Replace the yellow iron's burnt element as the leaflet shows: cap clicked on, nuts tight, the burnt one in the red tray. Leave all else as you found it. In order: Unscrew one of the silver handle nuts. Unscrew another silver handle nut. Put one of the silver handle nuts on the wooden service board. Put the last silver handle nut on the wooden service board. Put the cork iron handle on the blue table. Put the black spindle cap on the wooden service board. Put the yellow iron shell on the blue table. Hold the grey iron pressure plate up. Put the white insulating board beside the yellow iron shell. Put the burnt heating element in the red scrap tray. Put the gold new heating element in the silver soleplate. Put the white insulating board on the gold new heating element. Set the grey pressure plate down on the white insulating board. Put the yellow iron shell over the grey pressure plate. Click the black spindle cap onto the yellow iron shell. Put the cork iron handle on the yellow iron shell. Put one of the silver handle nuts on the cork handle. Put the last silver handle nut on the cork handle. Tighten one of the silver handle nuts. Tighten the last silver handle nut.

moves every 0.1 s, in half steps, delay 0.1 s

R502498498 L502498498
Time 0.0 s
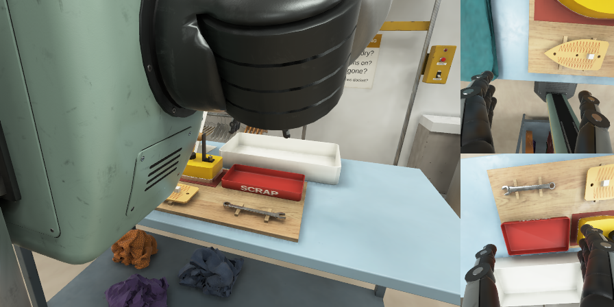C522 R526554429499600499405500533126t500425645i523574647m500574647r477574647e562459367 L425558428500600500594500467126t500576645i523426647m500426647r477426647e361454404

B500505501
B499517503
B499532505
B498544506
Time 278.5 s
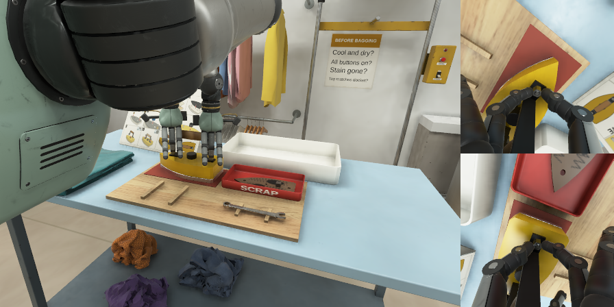C522 R489585459499600499513499401011t500485645i523599633m500514647r477601631e517482396 L456584472501600500478501598011t500515645i523398630m500486647r477398630e393489436

R499498498500580500500i500494505m500486494r500494505 L499498498502578499500t500491497i500505504m500511495r500505504
R499498498500590500500t500509496i500494504m500486494r500494505e500520504 L499498498502590499500t500490496i500508506m500513494r500508506
R498498496500600500500i500496503r500494504 L497496499502602499500i500507506r500507506
R498498496499600498500i500497502r500495504 L498498496501600502500i500506505m500513495r500506505
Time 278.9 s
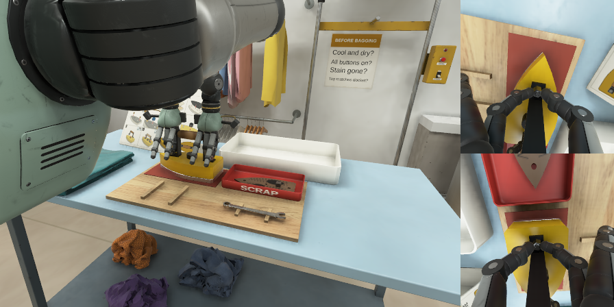C522 R490585459499600499461499408009t500486644i523593637m500512646r477595636e518486396 L456584471502600500530500595009t500514644i523402633m500488646r477402633e394486435

R498498496499564498500i500495503r500496503 L498498496501564502500i500507505r500507505
R498498496500522500500i500497502r500495503
Ri500497502r500497502 L496496497501504497500
Ri500497502r500499500 Li500505503r500505503
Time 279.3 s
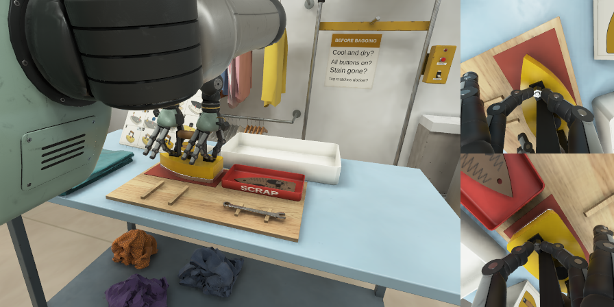C522 R490585459499600499423499437008t500486644i523588641m500512646r477589640e519489396 L456584471501600500571500570008t500514644i523410639m500488646r477410639e395483434

Ri500498501r500499501 Li500506503r500506503
L499498498
Rr500497502 Li500504502r500504502
R498498496500492500500t500505498m500493497r500499500 L499498498500490500500t500496499i500500501m500507498r500500501
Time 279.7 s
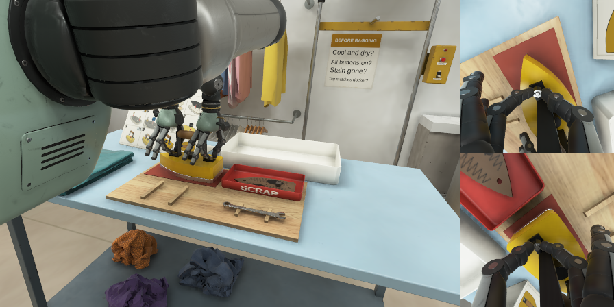C522 R490585459499600499423499436008t500486645i523586642m500512646r477587641e520489396 L456584471502600500571499570009t500514644i523415642m500488646r477415642e395483434

R498498496500478500500t500501500m500500501r500501499 L499498498500476500500t500501500i500497499m500501500r500497499
R498498496500450500500t500499500m500501500 L499498498500450500500m500499500e507510501
R499498498500416500500m500501500 L499498498500418500500t500501500i500497498r500497498
R499498498500420500500t500499499m500501499 L498498496500420500500t500501500i500498499r500498499
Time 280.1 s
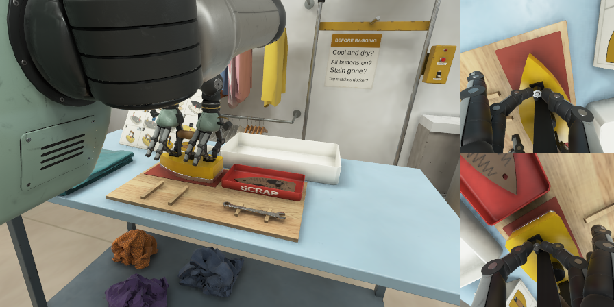C522 R490585459499600498436498423011t500485645i523586642m500513647r477586641e519488396 L456584472502600500556499583011t500515644i523415643m500487647r477415643e394484435

R499498498500460500500m500502500 L498500496498460501500t500502500m500499499
Rt500498500m500502500 L499498498500490500500t500502500
Rm500502500 Li500497498r500497498
Rt500499500m500501500 Li500497498r500497498
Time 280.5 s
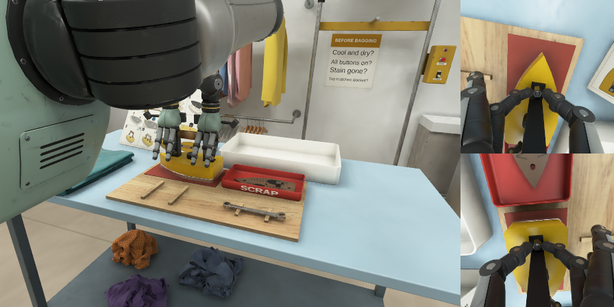C522 R490585459500600498468498405014t500483644i523586642m500515646r477587641e518485396 L456584471501600500523500597014t500517645i523414642m500485646r477414642e394486435

R499498498503476501500t500503500i500517487m500497500r500516488 L498498496500476500500t500497500i500484487m500502500r500484487
R499498498501430502500t500504500 L499498498497430499500t500496501m500503501
R501498497500420500500t500504500m500496500 L497500499497420499500i500486489m500503501r500486489
R499498498500448500500t500501500i500506495m500499500 L497500499500448500500t500501500m500504500
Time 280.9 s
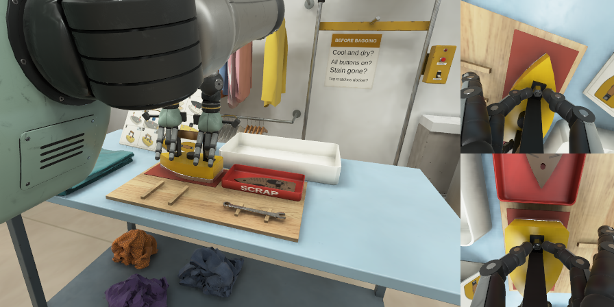C522 R490585459499600499492499400013t500484645i523597634m500514646r477598634e518484396 L456584471502600500499500600013t500517645i523406636m500486646r477406636e393488436

R498498496500492500500t500503499i500500501m500494498r500500499 L498500496501492502500t500498499m500504499
R500498496500538500500t500506497i500494505m500488495r500496503 L498498496500540500500t500494497i500500499m500509496r500500499
R501498497500570500500t500508496i500494505m500486493r500494505e500518504 L499498498502572499500t500491496i500505504m500512494r500505504
R499498498502586499500i500491507m500488494r500494505 L499498498502586499500t500491496i500506505r500506505
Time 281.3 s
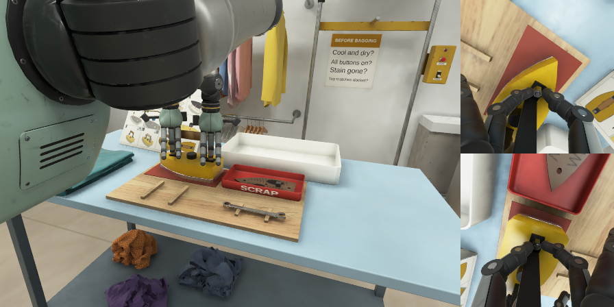C522 R489585459499600499507499400011t500485645i523602629m500513646r477601630e517483396 L456584471501600499484501599011t500516645i523398630m500487647r477398630e393489436

R499498498501596497500t500509497i500495504m500487495r500494505 L499496498502594499500t500491496i500506505m500513494r500506505
R499498498500606500500i500497502r500494505 L498496496503604501500i500506505r500506505e517472489
R498496496500584500500i500499501r500493505 L498496496503584501500t500492497i500507505r500507505
R500496496500542500500r500493504 L498496496500542500500i500507505r500507505
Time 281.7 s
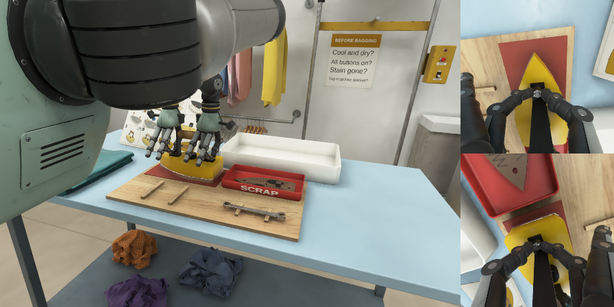C522 R489585459500600499444499417009t500486644i523590639m500512646r477595636e519488396 L456584471502600500548499588009t500514644i523404635m500488646r477404635e395484435

Ri500498501r500496503
Ri500499501r500495503 Li500505503m500512495r500505503
Ri500499501r500494503
Ri500498501r500498501
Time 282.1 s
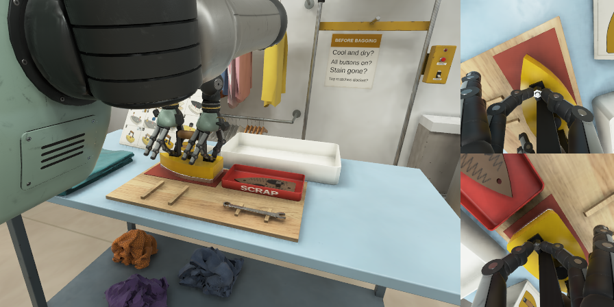C522 R490585459499600499423499436008t500486645i523588640m500512646r477588640e520489396 L456584471502600499571499570009t500515644i523412641m500488646r477412641e395482434

R498498496500498500500t500507497i500498501m500490496 L499496498500498500500t500493498m500509497
R498498496500484500500t500502499i500500499m500497499 L499496498500486500500t500498499i500499500m500503499r500499500
R499498498500466500500t500499500i500505497m500501500 L499496498500466500500t500501500m500500499
R499498498500434500500i500505497 L498498496500432500500m500500499
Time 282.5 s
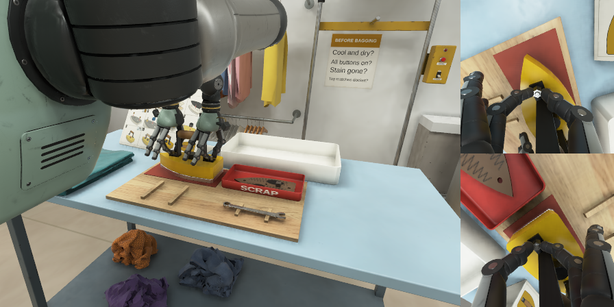C522 R490585459499600499424499435009t500486645i523584643m500512646r477585642e520489396 L456584471501600499570499572009t500514645i523414642m500488646r477414642e395483434

R499498498500412500500t500499500m500501500e484480504 L499498498500410500500t500501500m500499500
R499498498500436500500t500499500m500501500 L497500499500436500500t500501500i500499499m500499500r500499499
R499498498500476500500t500498500m500502500 Lt500502500m500498500
Rt500498500 L498500496500496500500i500498499r500498498
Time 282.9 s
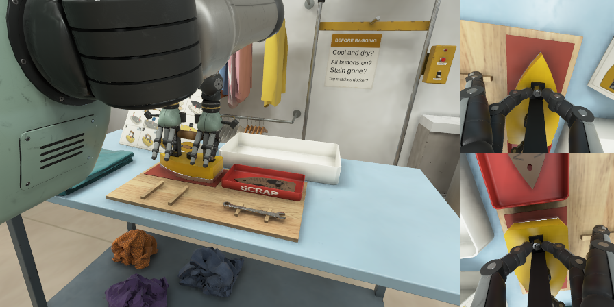C522 R490585459500600499466498406013t500484645i523588641m500514647r477586642e518485396 L456584471502600500525500597013t500516645i523413641m500485646r477413641e394486435

Rt500498500 Li500496497r500496497
Rt500499500i500501499r500502499 Li500496497r500493496
R498498496500492500500t500502500i500514489m500499500r500517487 L499498498500494500500t500498500i500483487m500500501r500482486
R498498496500454500500t500505500m500495500r500516488 L499498498500454500500t500495500m500503501
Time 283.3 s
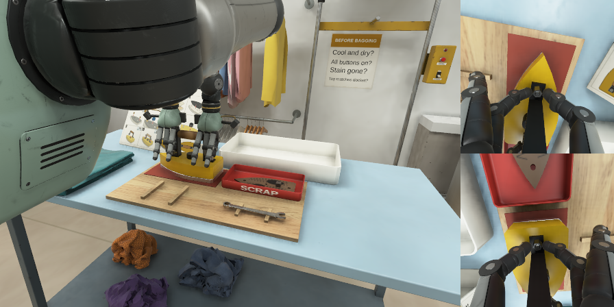C522 R490585459499600499468498405016t500482645i523588641m500516646r477586641e518485396 L456584471502600500523500597016t500518645i523415642m500485646r477415643e394487435

R499498498501418502500i500512490 L499498498500418500500
R501498497500430500500t500505500m500495500 L496498497500432500500t500500501m500505500
R501498497500468500500t500502499m500495498r500501499 L498498496500468500500t500498499m500503498
R499498498502518499500t500506497i500496503m500490495r500497502 L498498496500518500500t500495497i500499499m500508496r500496497
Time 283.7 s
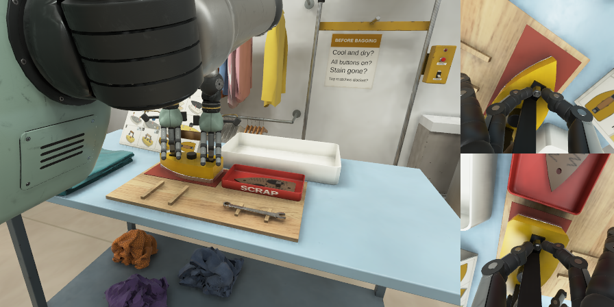C522 R490585459499600499507499400011t500485645i523601631m500514647r477601630e517483396 L456584472501600500485500599012t500515645i523400632m500486647r477403634e393490436

R498498496502558499500t500508496i500494505m500485493r500494505 L499498498500556500500t500491496i500503503m500513494r500501500e512484494
R498498496500580500500i500494505m500486493r500494505 L499498498500580500500t500490496i500507505m500514494r500504503
R499496498500590500500t500509496i500494505m500486494r500494505e502520504 L499496498502590499500i500508506m500513495r500506505
R499496498500602500500i500493505r500494505 L498496496502602499500i500506505r500507505
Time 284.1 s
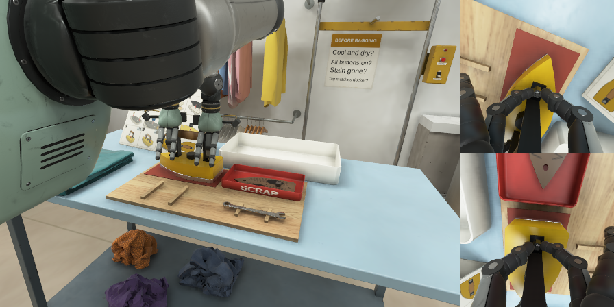C522 R490585459499600499478499402009t500486645i523597634m500512646r477597633e518485396 L456584471501600499513500599009t500514644i523402634m500488646r477403634e394487436

R498496496500602500500i500493505r500493505 L498496496502602499500i500507504r500507505
R498498496500564500500i500493504r500493504 L498496496500564500500i500507504r500506504
Ri500493504r500496503 L498496496500522500500i500506504r500506504
R498496496i500493504r500495503 Li500507504
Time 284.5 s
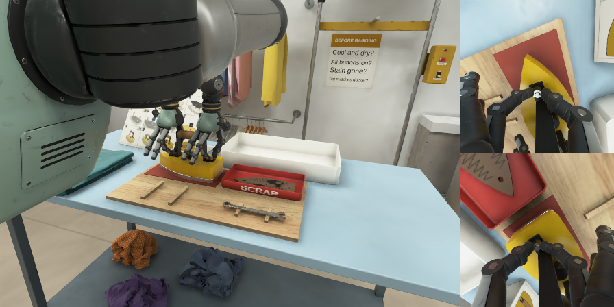C522 R490585459499600499424498435008t500486644i523590639m500512646r477590639e520489396 L456584471502600499570499571009t500514644i523412640m500488646r477411640e395482434

Ri500493504r500494503
R498496496500500500500i500493504r500498501
Ri500494503r500498501
Rr500497501 Li500503501
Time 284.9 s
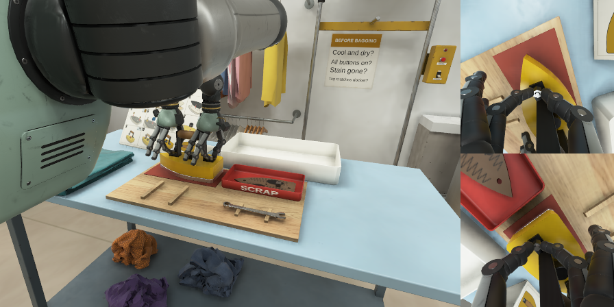C522 R490585459499600499423498436008t500486644i523582643m500512646r477584643e520489396 L456584471502600499571499570009t500514644i523418643m500488646r477415642e395482434

hold
L498496496
Rr500496502 Li500502501
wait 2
R498496496502484499500t500505498m500493497r500500499 L498496496500486500500t500496499m500506498
R499496498502464499500t500501500m500500501r500502499 L498496496500464500500t500499500i500499499m500501500
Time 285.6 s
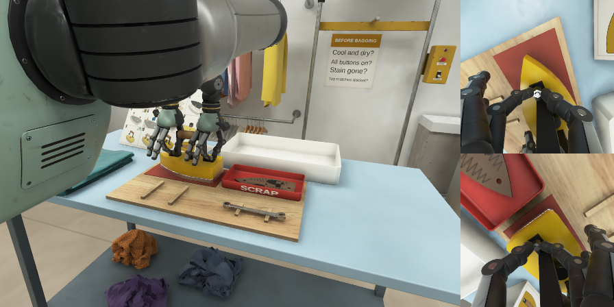C522 R490585459499600499423498436008t500486644i523578645m500512646r477578645e520489396 L456584471502600499571499570009t500514644i523422645m500488646r477415642e395482434

R499496498500434500500t500499500m500501500 L498496496500432500500t500501500m500499500
R499498498500412500500 L498498496500412500500
R499498498500436500500t500499500m500501499 L497500499500436500500t500501499i500499500m500499499
Rt500499500 L497498499t500501499m500499499
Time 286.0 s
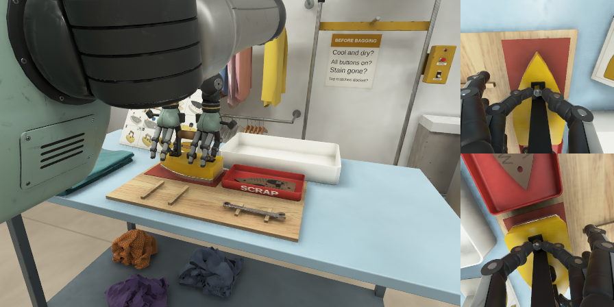C522 R490585459499600499459499409012t500484645i523578645m500514647r477580644e519487396 L456584471502600500533500594012t500516645i523422644m500487646r477415642e394486435

Rt500498500m500502500 Lt500502500m500498500
R500500496500500500500t500497500m500501500 Lt500502500
Rt500498500 L498498496500500500500t500501500
Rt500499500i500508496m500501500r500507496 Li500493496r500494496
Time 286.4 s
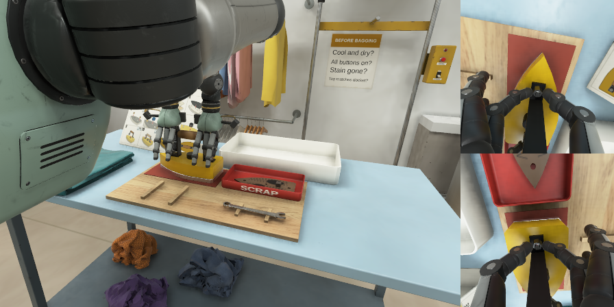C522 R490585459499600499468499405015t500483645i523578645m500515646r477580644e519486396 L456584471502600500523500597015t500518645i523421645m500485646r477415642e393487436

R499498498500492500500t500502500i500525484m500499500r500523485 L499498498500492500500t500499500i500477484m500501500r500482487
R499498498500454500500t500505500m500495500e486486503 L499498498500454500500t500496500m500504500
R499496498500418500500m500495500 L499498498500418500500i500483488
R499496498500432500500t500505500m500495500 L497498499500432500500t500496500m500504500
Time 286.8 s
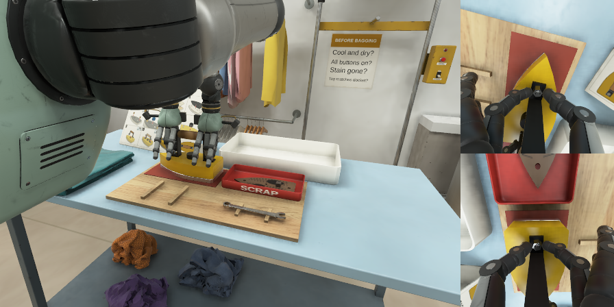C522 R490585459499600499475499403015t500482645i523592638m500516646r477593637e518484396 L456584471501600500516500599015t500518645i523409638m500485646r477405636e393488436

R499498498500468500500t500502499i500501499m500496498r500501499 L498500496500468500500t500499499i500498499m500502499
R501498497500518500500t500505497i500498502m500490495r500497502 L498500496500518500500t500496498i500503503m500508497r500500499
R499498498500556500500t500508496i500494505m500485493r500494505 L499498498500558500500t500493496i500506505m500513494r500503503e511484495
R499498498502580499500i500494505r500494505 L499498498500580500500t500491496i500506505m500513494r500506505
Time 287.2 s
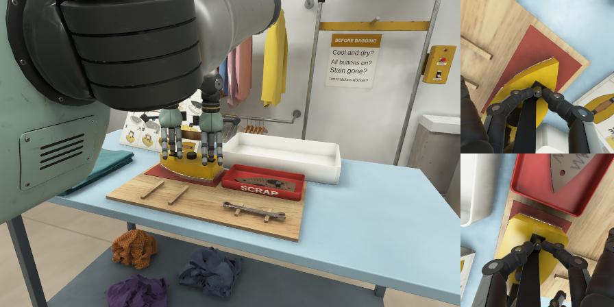C522 R489585459499600498507499400011t500485645i523602630m500514647r477601630e517482396 L455584471502600500484500599011t500516645i523397629m500487646r477400631e393490436

R498498496502592499500t500509497i500494505r500494505 L499498498502590499500t500491497i500506505m500513495r500507505
R498498496500602500500i500494505r500494505 L498498496502600499500i500506505r500507505
R499498498500598500500i500494505r500493505 L498498496502600499500i500506505
R499498498500564500500i500494504r500493504 L498496496500564500500i500507505r500506504
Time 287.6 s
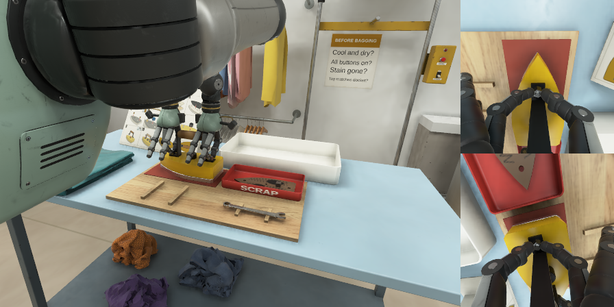C522 R490585459499600499444499417009t500486645i523595635m500512646r477595636e519488396 L456584471502600500548500588009t500515644i523404635m500488646r477408638e394485435

L498498496500524500500r500506504
R498498496500504500500i500498501r500494503
Rr500493504
Li500502501
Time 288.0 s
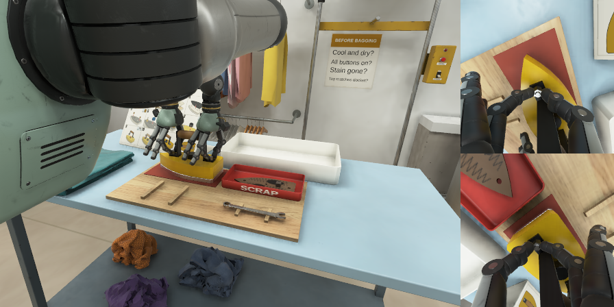C522 R490585459499600499423499437009t500486645i523586642m500512646r477587640e520490396 L456584471502600499571499570009t500515644i523411640m500489646r477414642e395483434

Rr500493503
hold
Li500503502
L501500497
hold
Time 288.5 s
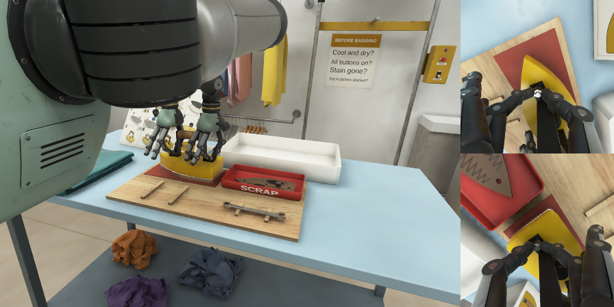C522 R490585459499600499423499437009t500486645i523584643m500512646r477578645e520490396 L456584471502600499571499570009t500515644i523413641m500489646r477415642e394483434

hold
R499498498500484500500t500507497i500504498m500490496 L498498496500486500500t500494498i500500499m500509496
R499498498500464500500t500502499i500501499m500497499 L498498496500464500500t500498499i500499500m500503499
R498498496500432500500t500499500i500499500m500501500e486480503 L501500497500432500500t500501500m500499500
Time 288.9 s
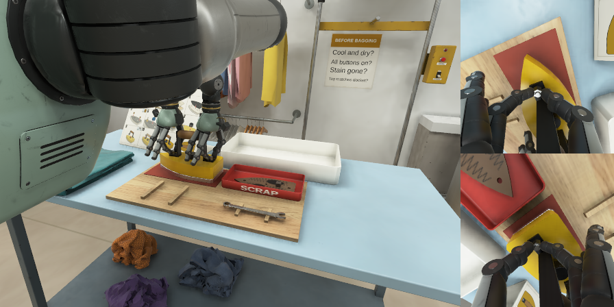C522 R490585459499600499426498433009t500486645i523584643m500512646r477578645e520490396 L456584471502600499568499573008t500515644i523416643m500489646r477415642e395483434

R500498496500412500500i500499501 L499500498500412500500
R501496497500438500500t500499500i500497502m500501500 L497498499500438500500t500501500m500499500
Rt500499500m500501500 Lt500501500
Rt500497500i500503499m500503500r500504498 Lt500502500m500499500
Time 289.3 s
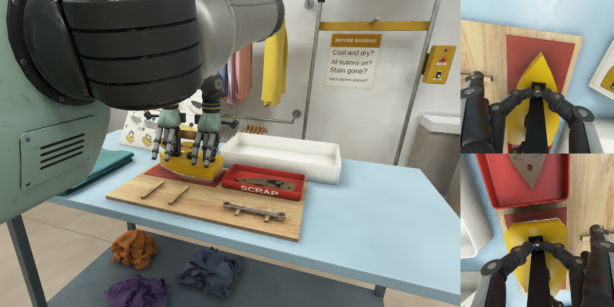C522 R490585459499600499467498406012t500484645i523584643m500514646r477578645e518485396 L456584471502600500524500597012t500516645i523414642m500486646r477415642e393487436

Ri500505497 L498498496500500500500
Rr500505498
Ri500510493r500511494 Li500499499m500499500r500499499
R499500498500492500500t500502500i500516488m500499500r500521486 L499498498500494500500t500499500i500483487m500501500r500483487
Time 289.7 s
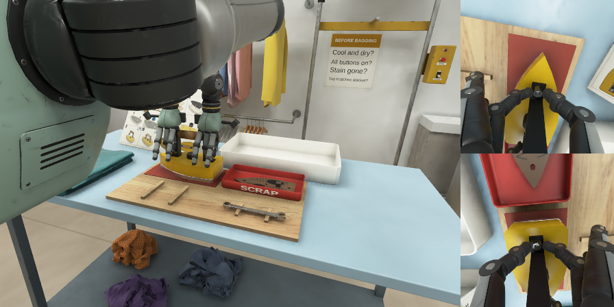C522 R490585459499600499468498405017t500482645i523587642m500516646r477582643e518485396 L456584471502600500523500597015t500518645i523414642m500486646r477415642e393487436

R499498498500454500500t500505500m500496500 L499498498500454500500t500496500m500504500e504508500
R499498498500418500500 L499498498500418500500
R498498496502430499500t500505500m500495500 L499498498500430500500t500496500m500499500
R498498496500470500500t500502499m500498499 L499500498500468500500t500498499i500499499m500504498
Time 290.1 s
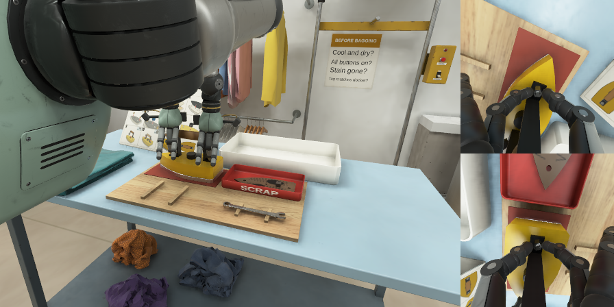C522 R490585459499600498500498400013t500484645i523600632m500515647r477601630e517483396 L456584471502600500491500600012t500516645i523400631m500486647r477400631e393489436

R501498497500518500500t500505498i500501499m500493497r500498502 L498500496500518500500t500495498i500503502m500510496r500503503
R501498497500556500500t500508496i500497502m500488494r500495504 L498498496500558500500t500492496i500506505m500516493r500506505
R501498497502580499500t500505498i500494505m500492497r500494505 L498498496500580500500i500506505m500515494
R501498497502592499500t500504498i500494504m500494498r500494505 L499498498502590499500t500491496i500506505r500506505
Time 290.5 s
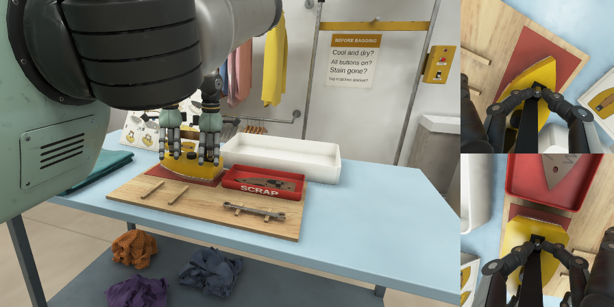C522 R489585459499600499494499400011t500485645i523599632m500513646r477601631e517484396 L456584471502600500497500600010t500515645i523401632m500488646r477400632e393489436

R498498496500602500500t500505498i500497503m500492497r500494505 L499496498502600499500t500492497i500506505r500506505
R498498496500600500500t500506498i500497502m500491497r500493505 L498498496503602501500i500507505r500507505e517474489
R498498496500566500500t500507497i500498501m500489496r500493505 L498498496501566502500i500507504
Rt500508496i500497502m500488495r500493504 L498496496500524500500
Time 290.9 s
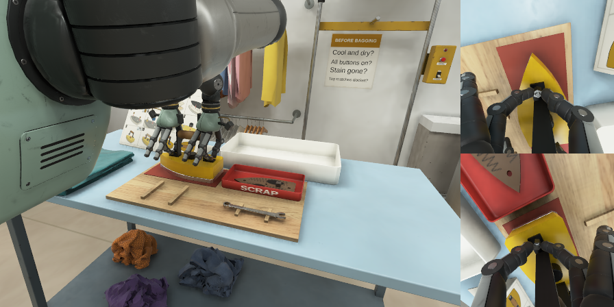C522 R490585459499600499430499428010t500485645i523592638m500513646r477593637e520489396 L456584471502600500563499577009t500515644i523407637m500488646r477407638e395484435

Rt500507497i500495503m500490496r500493504 Li500505503r500504503
Rt500506498i500495503m500493497r500493504 Li500507504r500505503
R498498496500500500500r500493504
Ri500497502m500492497r500494503 Lr500501500
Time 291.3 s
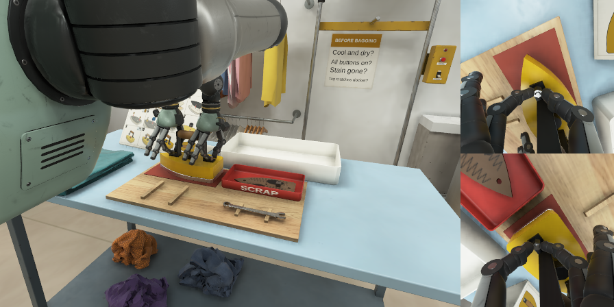C522 R490585459499600499423499437010t500485644i523587641m500513646r477585641e520490396 L456584471501600500571499570009t500515644i523415642m500489646r477413641e395483434

R499498498500492500500t500503499i500499500m500496499r500499501 L499498498500492500500t500496499i500499500m500507498r500498499
R499498498500476500500t500500499i500501499m500499500r500504498 L499498498500478500500t500499500i500496498m500500501
R499498498500450500500t500499500i500502499m500501500e485488505 L499498498500450500500t500501500m500499500
R501498497500416500500 L499498498500416500500
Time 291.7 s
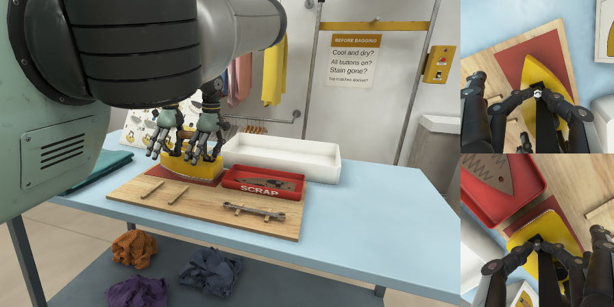C522 R490585459499600499428499431011t500485645i523585642m500513646r477582643e520490396 L456584471501600500566499575010t500515645i523417643m500488646r477413641e395483434

R501498497500420500500t500499500m500501500 L499500498500420500500t500502500m500499499
R499498498500460500500t500498500m500502500 L499500498500460500500
L498498496t500502499m500499499
Lt500501500
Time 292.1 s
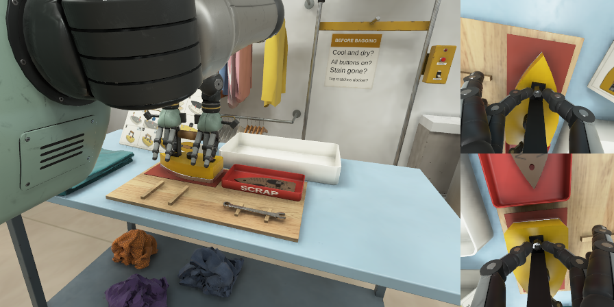C522 R490585459499600499467498406013t500484645i523587641m500514646r477585642e518486396 L456584471501600500525500597013t500517645i523415642m500486646r477413641e394487435

Ri500506496m500501500r500507495 L499498498500500500500
Rt500499500i500508494m500501500r500512492 Li500497498m500499500r500497498
Ri500508494m500501500r500513491 Li500493495m500499501r500494495
R498498496500474500500t500503500i500512490m500497500r500513490 L498498496500476500500t500498500i500483487m500501501r500485488
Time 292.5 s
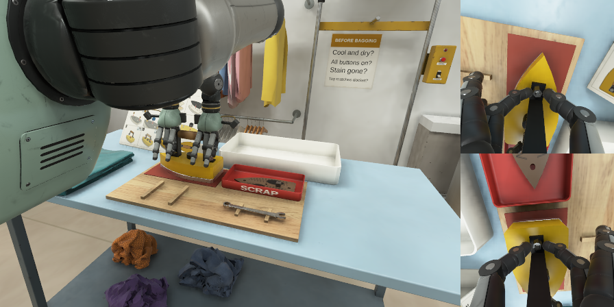C522 R490585459499600499468498405016t500482645i523592638m500516646r477593637e518486396 L456584471501600500523500597015t500518645i523414641m500485646r477412641e394487435

R500498496500430500500t500504500m500496500 L498498496500430500500t500496500m500503501r500486489
R499498498501420502500t500504500m500496500r500505496 L499498498500420500500m500504500
R499498498500448500500t500499500m500499500 L499498498499448498500t500501500m500505500
R499498498500492500500t500503499i500500501m500494498r500499501 L499498498500494500500t500499500i500499499m500503499
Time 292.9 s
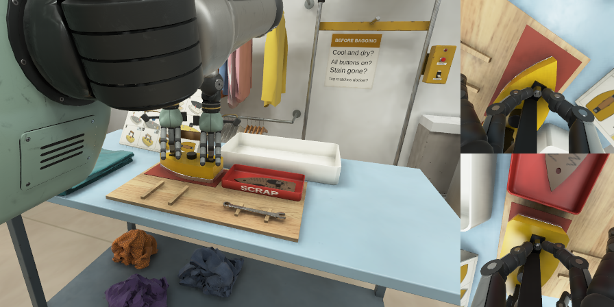C522 R490585459499600499506499400013t500484645i523601630m500514647r477602629e517483396 L456584471501600500485500599012t500516645i523399630m500486647r477398630e393490436

R499498498502538499500t500506497i500496504m500489495r500496504 L496498497500538500500t500495498i500502502m500508497r500502502
R501498497502570499500t500509497i500494505m500486494r500493506e504516503 L498498496500570500500t500492497i500505504m500512494r500506505e510478493
R499498498500586500500t500508497i500492506m500486494 L499498498502586499500t500492497i500506505m500513495r500508506
R499498498500596500500t500508497i500493506r500491507 L499498498502596499500t500491496i500506505m500513494r500507506
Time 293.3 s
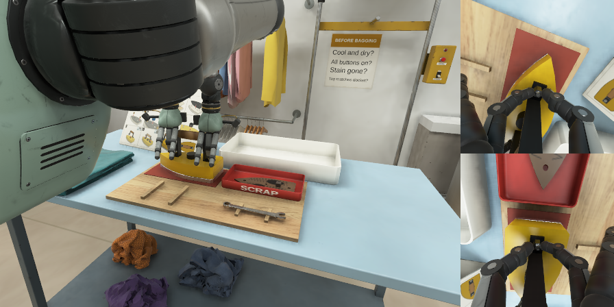C522 R490585459500600499478499402010t500486644i523598633m500513646r477598633e518484396 L456584471502600499514500599009t500516644i523401631m500489646r477400632e393488436

R498498496500604500500t500508497i500493505r500494505 L497498499502604499500t500492497i500506505r500506505
R498498496500586500500i500493504r500495503e497512504 L499498498503584501500t500491497i500507505r500507505
R498498496500544500500i500493504 L498498496501542502500i500507504
Ri500493504r500498501 L498496496500510500500i500507504m500513494
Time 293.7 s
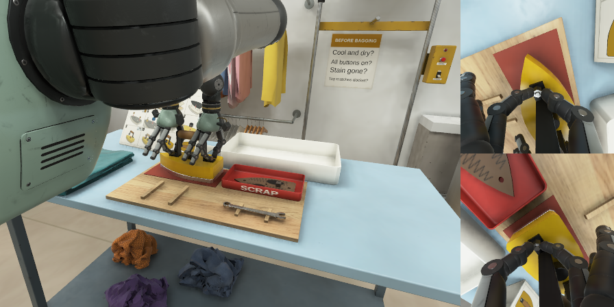C522 R490585459499600499423499436009t500486644i523589639m500512646r477589640e520489396 L456584471501600500570499571009t500515644i523408637m500488646r477409638e395483434

Ri500493504r500495503 Lt500495498i500507504m500509497r500505503
Ri500493504r500494504 Lt500497499i500506503m500505498
R499496498500492500500t500504499i500499501m500493498r500498501 L499498498500492500500t500498499i500502501m500503499r500501501
R499498498500476500500t500501500i500504498m500500501r500503498 L499498498500478500500t500499500i500497498m500501500r500498499
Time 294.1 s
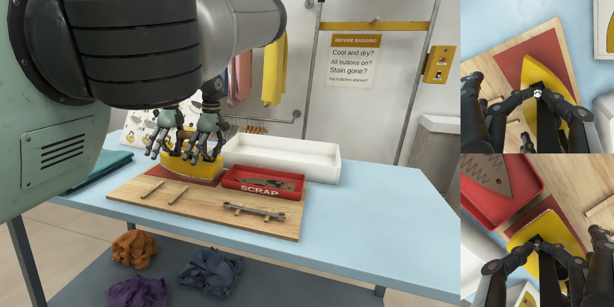C522 R490585459499600499423499437009t500486644i523583643m500512646r477586642e520488396 L456584471501600500571499570009t500515644i523415641m500488646r477413641e395483434

R499498498500450500500t500499500i500505497m500501500 L499498498500450500500t500501500m500500499r500497498
R498498496500416500500 L499498498500416500500i500496498
R498498496500420500500t500499500m500501499 L499500498500420500500t500501500m500500499
R499498498500458500500t500498500 L498500496499458498500t500502500m500499500
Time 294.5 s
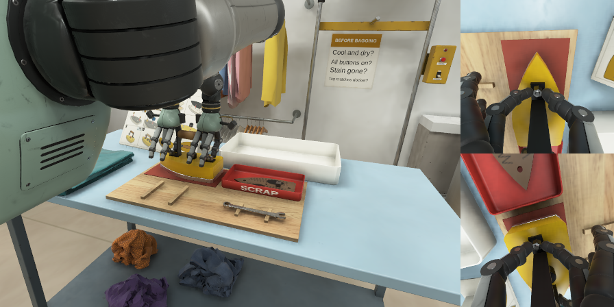C522 R490585459499600499459498409012t500484645i523586641m500514646r477588640e518486396 L456584471501600500533500594012t500516645i523412639m500486646r477412640e394486435

Rm500502500 Lt500502500m500499500
Rm500501500 L499498498500500500500t500502500
L499498498
Ri500507495m500501500r500507495 Lt500500499
